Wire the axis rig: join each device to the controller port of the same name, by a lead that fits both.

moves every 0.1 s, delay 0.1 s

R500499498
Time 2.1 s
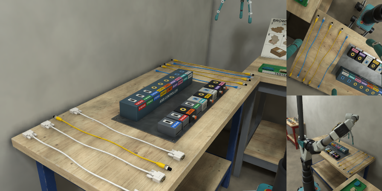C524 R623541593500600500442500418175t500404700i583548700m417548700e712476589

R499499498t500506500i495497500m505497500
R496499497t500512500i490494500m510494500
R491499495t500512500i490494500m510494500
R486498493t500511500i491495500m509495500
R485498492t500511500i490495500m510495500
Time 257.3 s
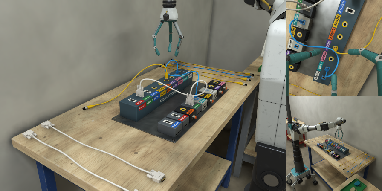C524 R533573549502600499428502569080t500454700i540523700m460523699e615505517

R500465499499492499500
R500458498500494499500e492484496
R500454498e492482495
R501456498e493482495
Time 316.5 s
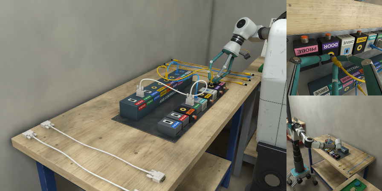C524 R591609550451583476424445466018t500482699i510509701m489509701e676535493

R501503499501500497500
R501503499503500493500
R499501497505500487500
R498500497508500483500
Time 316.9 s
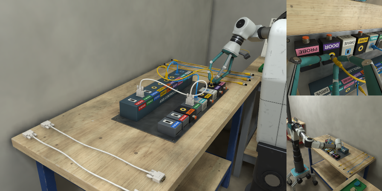C524 R591609550453585477422448465020t500482699i510510701m489512701e676535493

R497500497507500484500
R498502498506500487500
hold
hold
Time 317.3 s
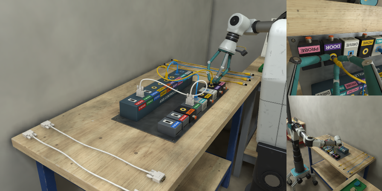C524 R591609550467593483415463462021t500482699i510511701m489513701e674533494

hold
hold
hold
Ri484497495m515496495
Ri500500501m500500501
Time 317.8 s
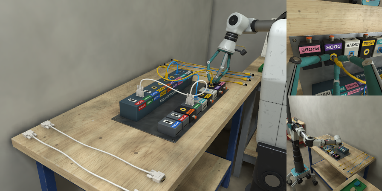C524 R591609550468594484415465461021t500482699i511511701m490514701e674533495

Rt500499500i501500500m499500500
Rt500498500i501500500m499500500
Rt500497500i501501499m499500499
Rt500497500i501501499m498501499
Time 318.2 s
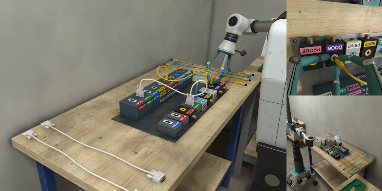C524 R592611550469594484415465461025t500480699i513512702m487515701e674533495

Rt500494500i508503499m492501499
Rt500497500i507501499m493499499
Rt500499500i505500499m496497499
Rt500502500i501498499
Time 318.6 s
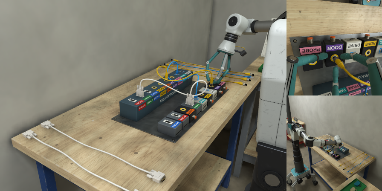C524 R592611550469594484415465461036t500475700i520513700m480515700e674533495

Rt500502500m500498500
hold
Rm500499500
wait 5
R499497498501500498500
R498495497503500495500
R495492496505500491500
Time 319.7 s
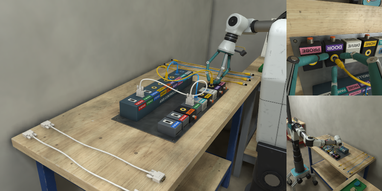C524 R592610550470594484414466461034t500477699i520512700m480512700e674533495

R493489496507500487500
R492487495508500484500
R491486495509500482500
R492487495509500483500
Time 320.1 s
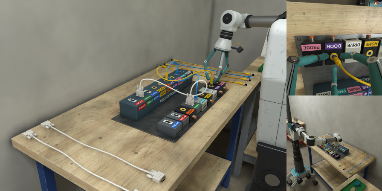C524 R591608550483598491411481459034t500477700i520512700m480512700e671531497

R492487496508499485500
R494490497506499489500
hold
R499496498502500497500
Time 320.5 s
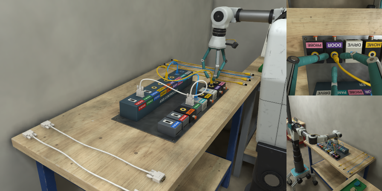C524 R589605550498600499409498458034t500477700i520512700m480512700e666529501

hold
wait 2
R500499499
R499499498t500506500i495497500m505497500
R498499497t500511500i490494500m510494500
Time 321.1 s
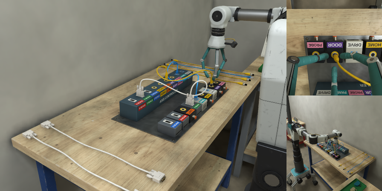C524 R589604550500600500409500458034t500477699i520512700m480512700e665528502

R497500495t500512500i489494500m511493500
R497500495t500510497i487493495m513492495
R498500495t500521491i473484486m527484486
Rt500526487i465480479m535481479
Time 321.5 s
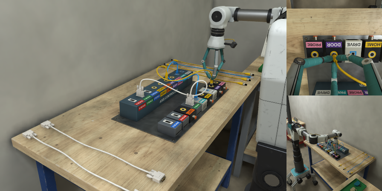C524 R588605549500600500409500458007t500491699i509505699m491504699e665528502

Rt500519492i473485486m527487486
Rt500513495i478487489m523492490
Rt500515494i478484488m526491488
Rt500492505i508501504m498508504
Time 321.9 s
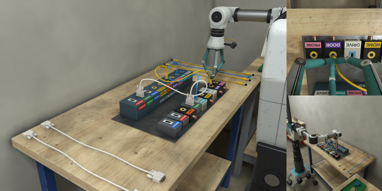C524 R588605548500600500409500458000t500498695i502505696m494497696e665528502

Rt500496502i500496500m505504500
Rt500507498i487489494m518497494
Rt500496502i502501501m500506501
Rm499506502
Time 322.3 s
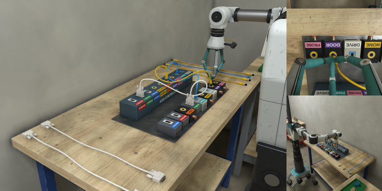C524 R588605548500600500409500458000t500495697i503503698m493499698e665528502

hold
hold
Ri501500500
hold
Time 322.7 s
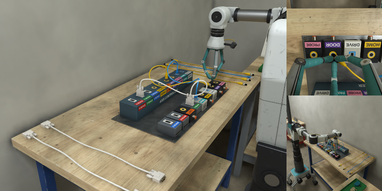C524 R588605548500600500409500458005t500491700i507505699m492505700e665528502

hold
R497497497502501497500t500497500i503501500m497501500
R492496496503501494500t500491500i508504500m493504500
R484494493506502487500i508504500m493504500
R477492491508503482500t500495500i505503500
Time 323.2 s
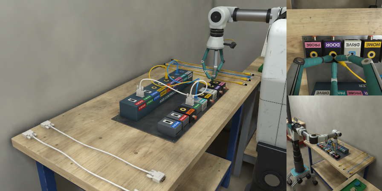C524 R588605548502600501409502459013t500486700i511506699m489506700e664528503

R471491489510504477500
R469491488511504475500
R468491488511504475500
R470492489510504476500
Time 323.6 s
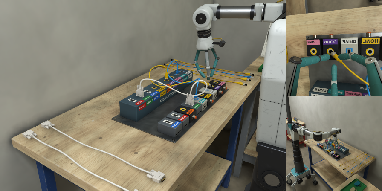C524 R581603546523597510411525463024t500481700i516509699m484509700e649523511

R475493490508504480500
R482494492506503484500
R489496495
hold
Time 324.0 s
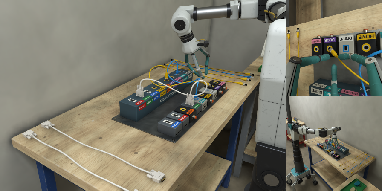C524 R574600544546587517418549470024t500481700i516509699m484509700e628520517

R499498498501500498500
hold
hold
hold
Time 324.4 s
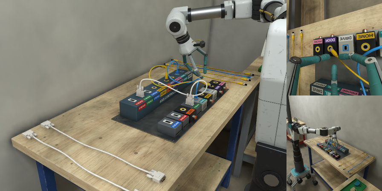C524 R573600544550585518420553471024t500481700i516509699m484509700e624520518

R504502500
R509506502500501499500
R515512504500502498500
R519516506500503497500
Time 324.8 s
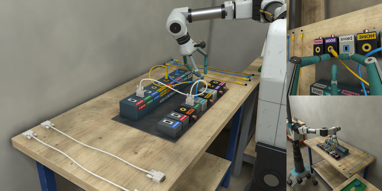C524 R575601544550585518420553472024t500481700i516509699m484509700e625520518

R519519506e506503500
R517520505500502498500e505503499
R512519503e502503500
R508517501
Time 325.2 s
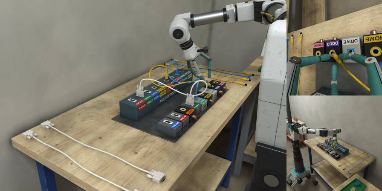C524 R581607546553583516421555474024t500481700i516509699m484509700e626521518

R505513500
R503508499
hold
hold
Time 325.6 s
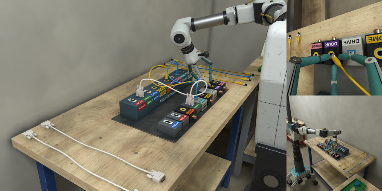C524 R582611547553583516421556474024t500481700i516509699m484509700e627522518

hold
hold
Ri489494500m510494500
Ri487493499m513493498
Ri489494498
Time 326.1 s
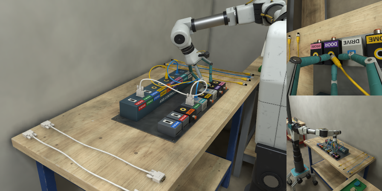C524 R582612547553583516421556474020t500481700i514508700m486508700e627522518

Ri484493495m517493494
Ri484495495m516495495
hold
Ri485498496m516499495
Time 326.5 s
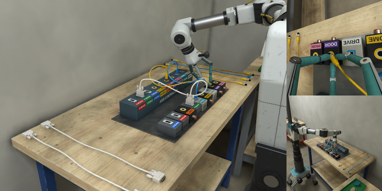C524 R582612547553583516421555474015t500481700i511502700m489502700e627522518

hold
hold
R501494499499500503500
R502488499498500505500
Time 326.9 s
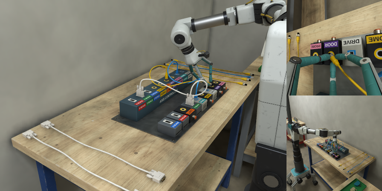C524 R582612547553583516421555474015t500481700i511502701m489502700e627522518

R503484499498500508500
R503483499498500508500
R502487499498500506500
hold
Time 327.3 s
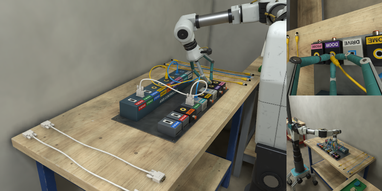C524 R583608547547587514418550473015t500481700i511502701m489502700e632522517

hold
hold
hold
R502497499499499504500
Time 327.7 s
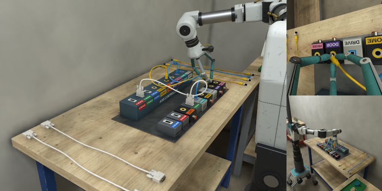C524 R583607547545588513416547472015t500481700i511502701m489502700e634522516

R504496500498499508500
R508495502496498514500
R513494503493498520500
R515493505491497524500
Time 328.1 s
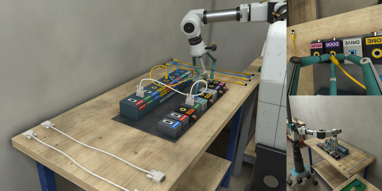C524 R583606547537592511413538470015t500481700i511502701m489502700e639523515

R517493505490497527500
R517493505490497528500
R517494506489497529500
R517495506488497528500
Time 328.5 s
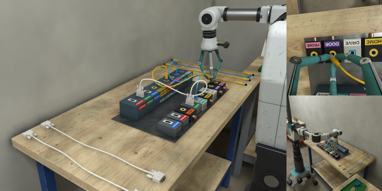C524 R586606548513599503407513465015t500481700i511502701m489502700e657526507

R516496506488497528500
R515497505488497528500
R514500505488497528500
R512502504488498528500
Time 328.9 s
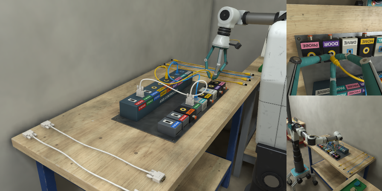C524 R589605550480597488411476462015t500481700i511502701m489502700e669530499

R509505503489499526500
R506506502491500522500
R504505502494501517500
R503502500496501510500
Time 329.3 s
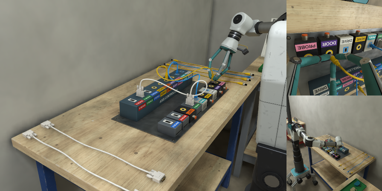C524 R590606550455586476421449465015t500481700i511502701m489502700e675533494

R501500499
R500499498
hold
hold
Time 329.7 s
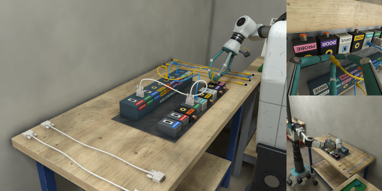C524 R590606550450582474424443467015t500481700i511502701m489502700e675533493

hold
R500499498499500502500
R499499497498500503500
R499500497498500505500
R498501497498500505500
R499502498
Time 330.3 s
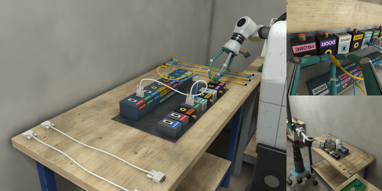C524 R590606550448581473426441468015t500481700i511502701m489502700e675533494

R499501498499500502500
hold
hold
R500499498
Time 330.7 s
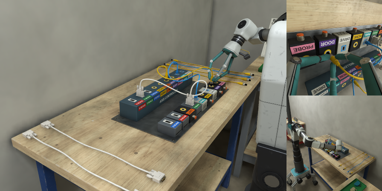C524 R589607550445579472428438469015t500481700i511502701m489502700e675534494

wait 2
R501500498
R501502498
R501503497
R501503498
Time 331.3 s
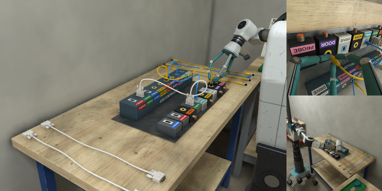C524 R590608550445579472428438469015t500481700i511502701m489502700e675534494

hold
R500501498
hold
hold
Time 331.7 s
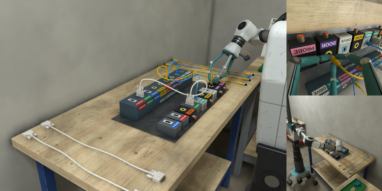C524 R590609550445578472428438469015t500481700i512503701m489503700e675534494

hold
hold
R501501498
R501502499
R501503499501500498500
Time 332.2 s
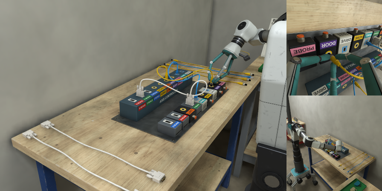C524 R589609550445578472428438469015t500481700i512503701m489503700e675534494

R501503499503500495500
R500502498505500489500
R499501498507499484500
R498500497509499481500
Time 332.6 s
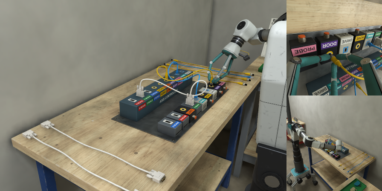C524 R590609550448581473426442467016t500481700i512505701m490506701e675533494

R497500498509499480500
R498502498508500483500
R499503499505500488500
R500504499503500493500
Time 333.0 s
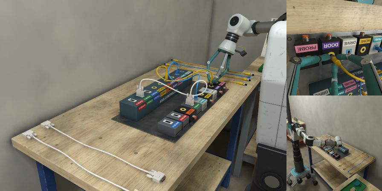C524 R590609550465591480417460462016t500481700i512505701m490507701e673531496

hold
hold
hold
hold
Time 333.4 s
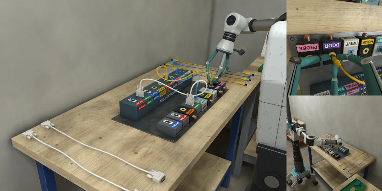C524 R590610550469594483415465461016t500481700i512505701m490507700e672531497

Ri492497498m507497498
Ri499500500m500500501
Rt500499500i501501500m499500500
R501501499t500498500i501501500m499501500
Rt500497500i501501499m499501499
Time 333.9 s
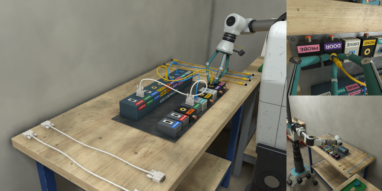C524 R590611550470594483414466461019t500481700i514506702m488507701e672531497

Rt500497500i502501499m498501499
Rt500493500i508506499m491505499
Rt500496500i507505499m492504499
Rt500499500i504503499
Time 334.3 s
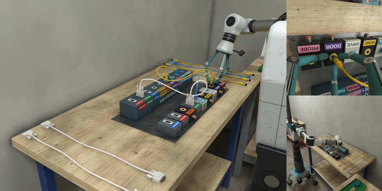C524 R590611550470594483414466461032t500474700i519510701m482511700e672531497

Rt500503500i500501499m499500500
hold
Ri499500500
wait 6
R499497498501500498500
R498495497503500495500
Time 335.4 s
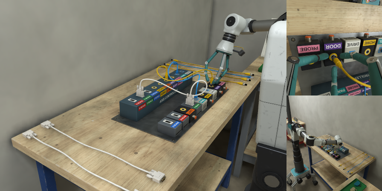C524 R590611550470594483414466461034t500477700i520511700m480512700e672531496

R496492495505500491500
R494489494508500487500
R492487493509500485500
R491486494510500483500
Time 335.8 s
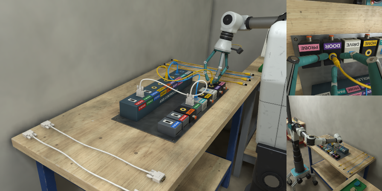C524 R590609550479597488412476460034t500477700i520511700m480512700e671530497

R491487494510500483500
R493488495509500485500
R494491496506499489500
R497494497504500494500
